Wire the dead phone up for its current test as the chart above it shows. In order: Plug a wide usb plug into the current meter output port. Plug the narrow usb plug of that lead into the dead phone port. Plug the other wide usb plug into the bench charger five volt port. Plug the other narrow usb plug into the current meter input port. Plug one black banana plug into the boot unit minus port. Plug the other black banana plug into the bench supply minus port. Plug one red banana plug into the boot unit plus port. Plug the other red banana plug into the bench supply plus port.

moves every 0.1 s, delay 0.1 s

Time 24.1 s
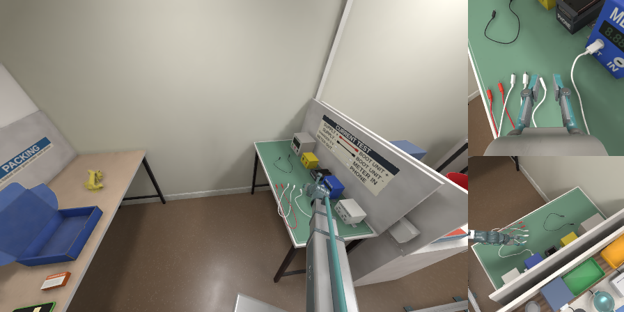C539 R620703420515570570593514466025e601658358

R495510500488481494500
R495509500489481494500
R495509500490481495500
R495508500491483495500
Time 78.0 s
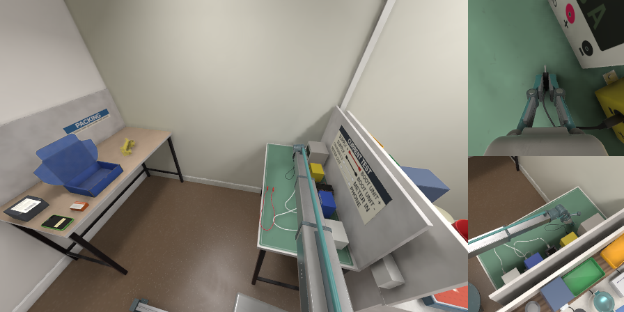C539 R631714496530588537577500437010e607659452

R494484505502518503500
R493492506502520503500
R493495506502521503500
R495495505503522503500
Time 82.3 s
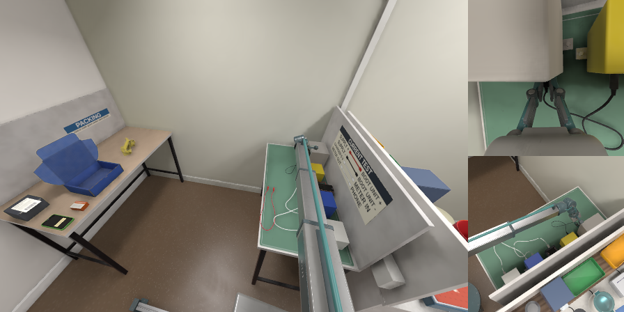C539 R647706497549587512480524405010e613654466

R503500500
R499500500
R500500500
hold
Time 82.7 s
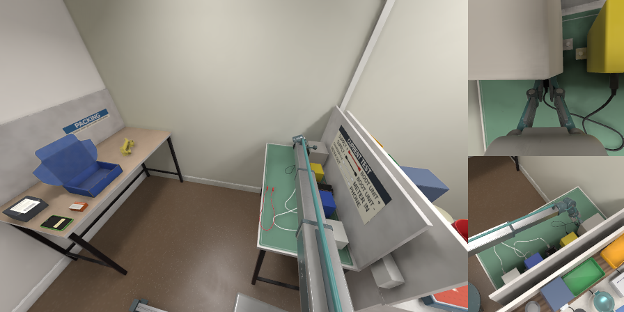C539 R645706497550586511480524405010e610654467

hold
R501500499500500499512
hold
hold
R500500500
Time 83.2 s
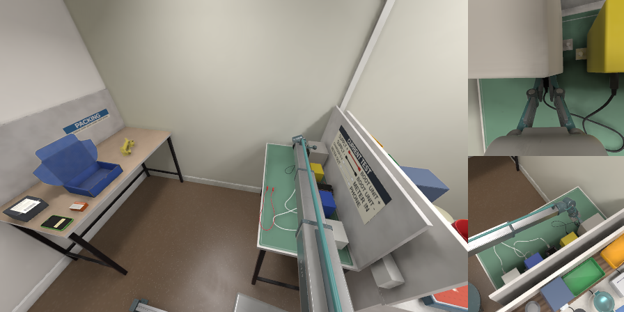C539 R645706497551585512481524405013e610654467

hold
hold
hold
hold
R492490499
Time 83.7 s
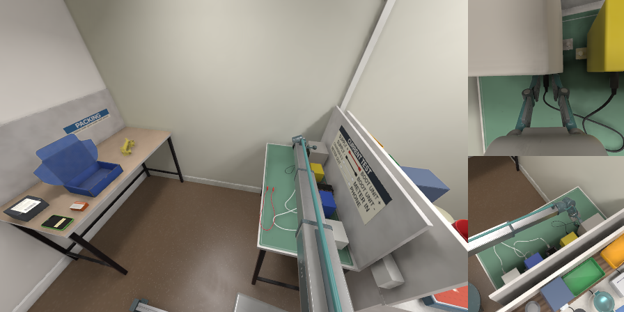C539 R645706497551585511481524405022e610655467

R483480499500498500503
R474474499499492501500
R469477496498486501500
R465486484496481501500
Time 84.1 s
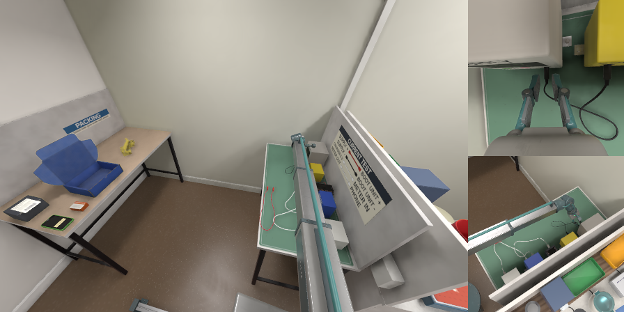C539 R640699497550586513485524404025e604648465

R462493471496478501500
R458497460496477501500
R458499455496477501500
R457500454496477500500
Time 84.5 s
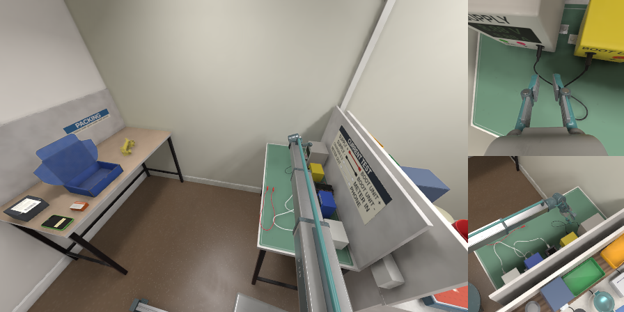C539 R626697487545587522510519402025e594645448

R458500454496477499500
R458500455497477499500
R458500455497478499500
R458500455497478499500
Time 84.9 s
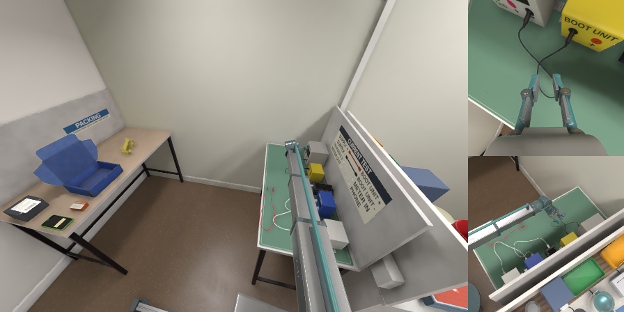C539 R612697471538587529536515408025e584645428

R458500454497477499500
R458500454498477498500
R458500454498477498500
R458500455499477497500
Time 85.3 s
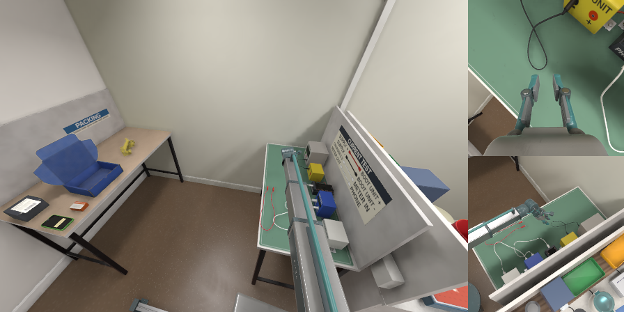C539 R597697456531588536560511421025e574644408

R458500455499478497500
R458501456499478497500
R459503457498478497500
R463509460498477497500
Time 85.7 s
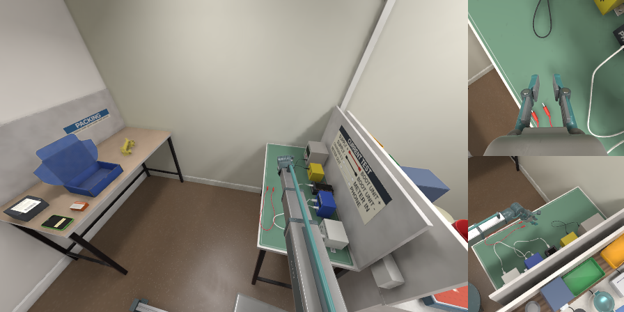C539 R583697440524587543579508440025e565645389

R466516463498477496500
R471523469497478496500
R476528475496481497500
R485523484497486498500
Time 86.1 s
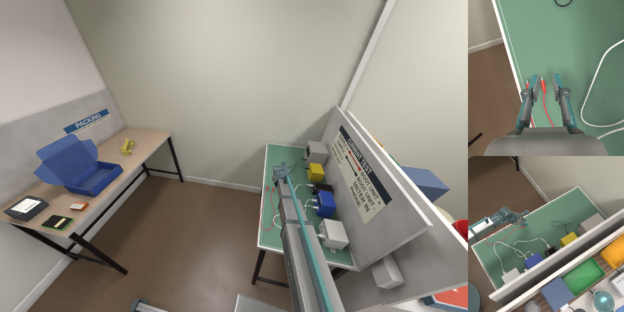C539 R571702428516587546593502463025e560650376

R491515491498492499500
R496506496
hold
hold
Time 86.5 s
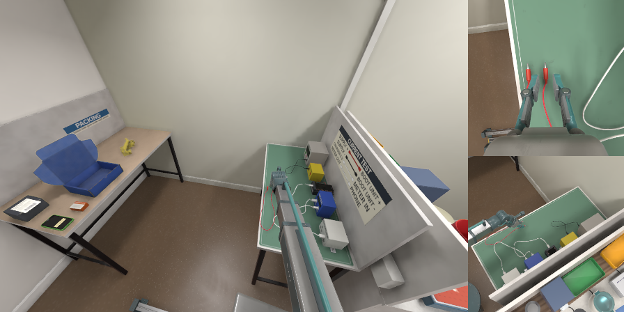C539 R568707424513588545596500472025e559653374

hold
hold
R501510504
R502519507
R503524508
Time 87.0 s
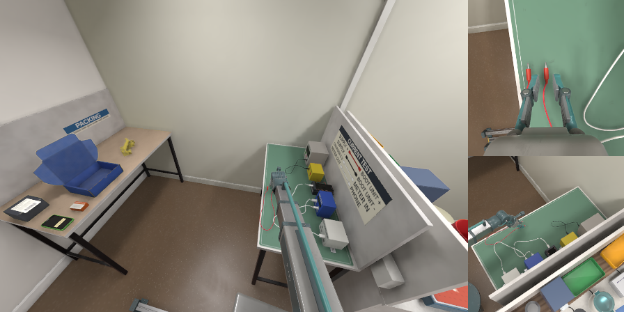C539 R568710425513588545596500472025e559655375

R502521505
R501512502
hold
hold
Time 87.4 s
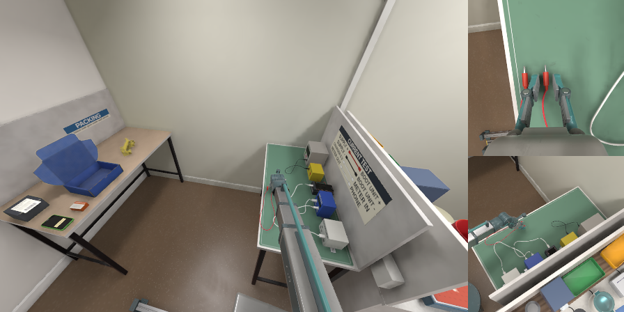C539 R569715427513588545596500472025e559660377

R500500500500500500475
hold
hold
hold
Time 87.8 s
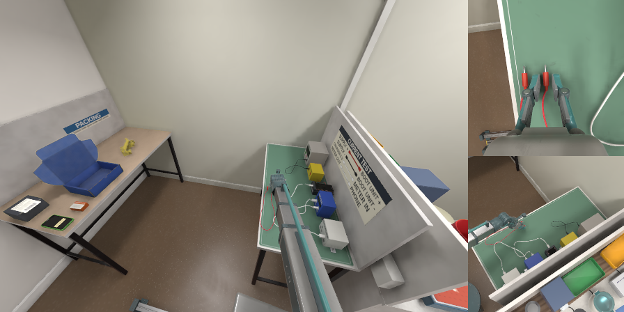C539 R569715427513588545596500472012e559660377

hold
hold
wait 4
R503486502500503501500
R508472505500507501500
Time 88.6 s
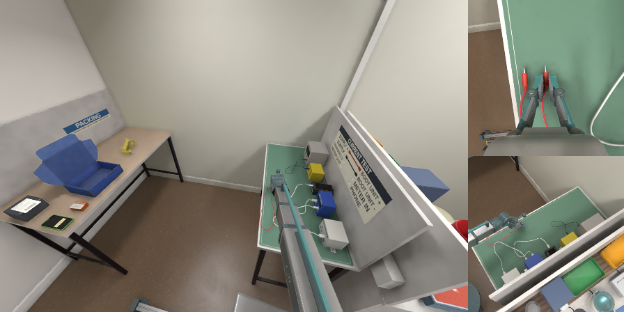C539 R569715427513588545596500472010e560659377

R515464509501514503500
R520466513502519503500
R525475519502522504500
R527482525502523504500
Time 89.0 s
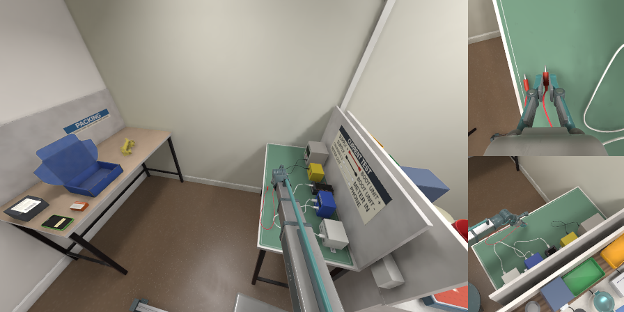C539 R574704430518588544590504456010e562649382

R528489531501524504500
R528494535501524503500
R528498538500524503500
R529499538501524502500
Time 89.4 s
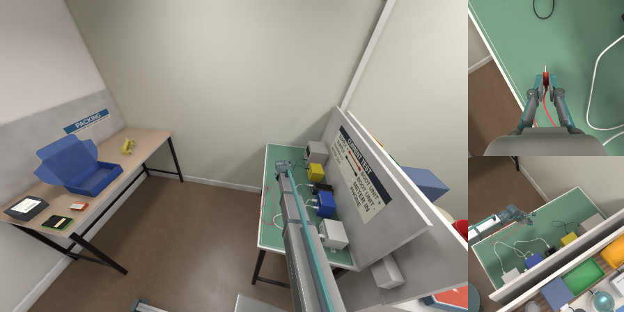C539 R583700440525589539574508433010e567647396

R529499537501524502500
R530498535501524501500
R531499530502524501500
R533500524502524501500
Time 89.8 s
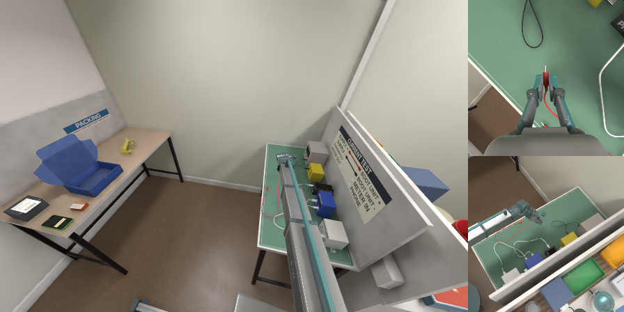C539 R593700453533589531552510415010e572647413

R535501516502524501500
R536501511502524500500
R537503506502524500500
R537504504502524499500
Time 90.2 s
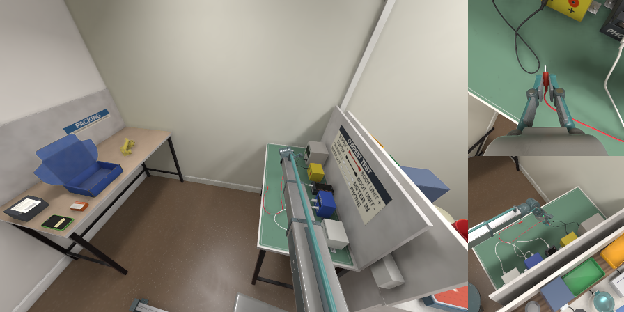C539 R605700459540589523525513404010e580647422

R536507503502524499500
R535509503502524498500
R534511503502524498500
R531512503502522497500
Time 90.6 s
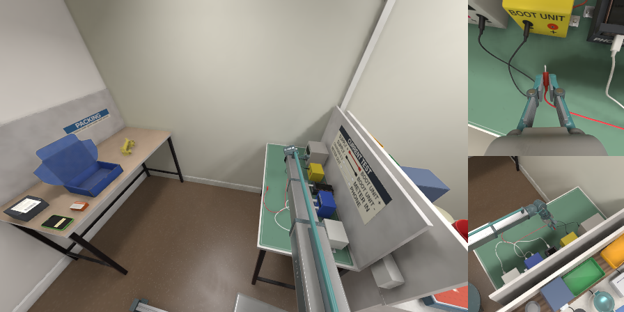C539 R618703460546588512497515401010e588651430

R523509502502516498500
R515505500
R507501499
R504500499
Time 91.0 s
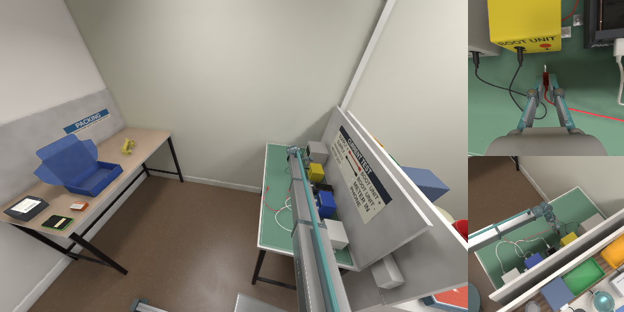C539 R626706461549587505480518404010e592653433

hold
hold
hold
R509500498
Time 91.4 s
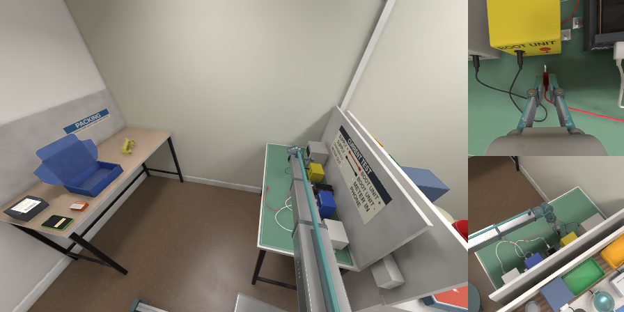C539 R626706460549587506480518404010e593653433

R518500496
R522500495
R519500496
R514500497
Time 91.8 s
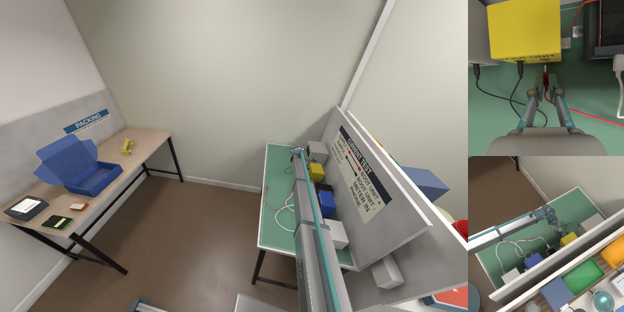C539 R632706459549587506480518404010e598653432

R513500497
R512500497
R514500497
R515500497
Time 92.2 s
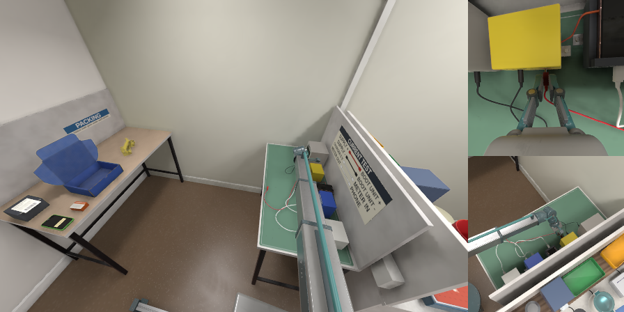C539 R636706458549587506480518404010e602653431

R517500497
R515500497
hold
R512500498
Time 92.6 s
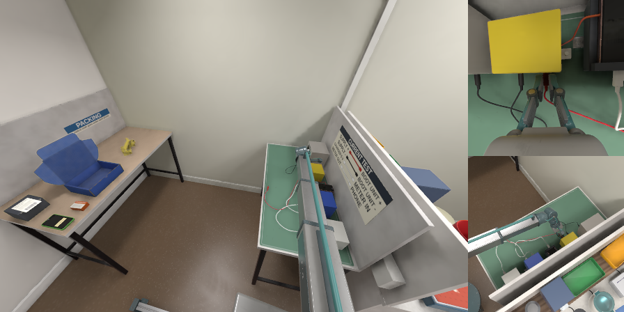C539 R638706458547588506480517403010e604653431

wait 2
R505500499
R499500501
R498500501
R499500500
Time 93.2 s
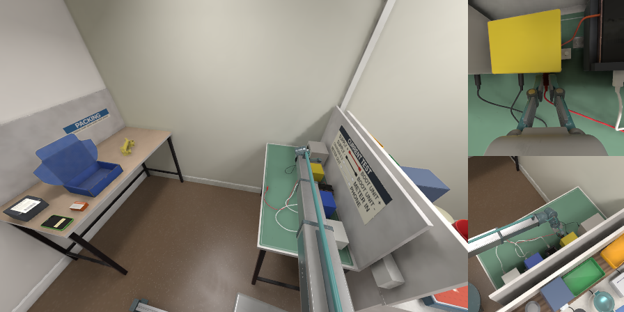C539 R636706458549587506480518404010e602653431

hold
hold
R501500500500500499512
R500500500
hold
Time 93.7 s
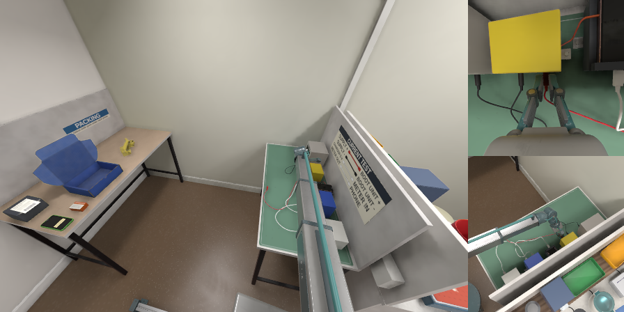C539 R637706458549587506481518404011e602653431

hold
hold
hold
hold
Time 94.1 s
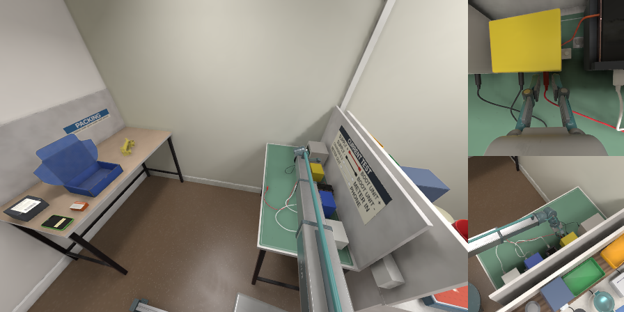C539 R636706458550587506481518404022e601653431

hold
R492490500
R484480500499498501500
R476475501499492501500
R472478501499485501503
R468486496498480502500
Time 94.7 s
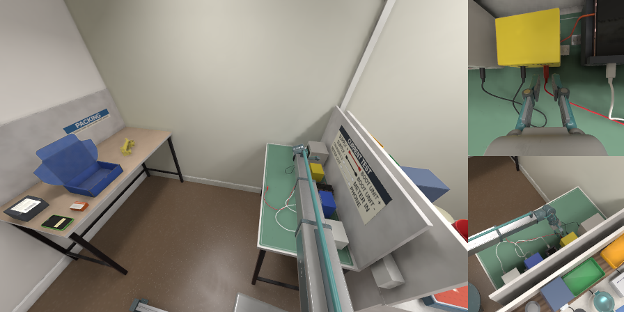C539 R631700459549587508485517403022e596647430

R463492490498478502500
R459496484497477501500
R457498481498477501500
R456500480497477500500
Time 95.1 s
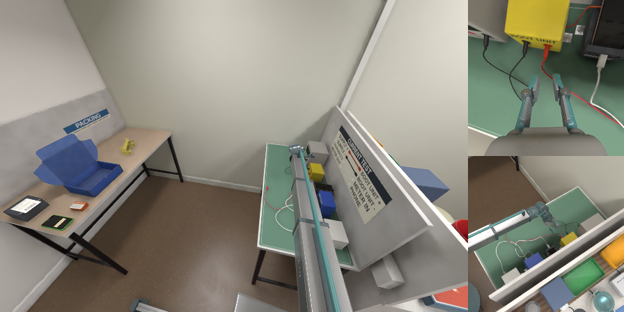C539 R618697455544588517511514402025e586644419

R457500479498477500500
R456500480498477500500
R457500480498478500500
R456500480498478500500
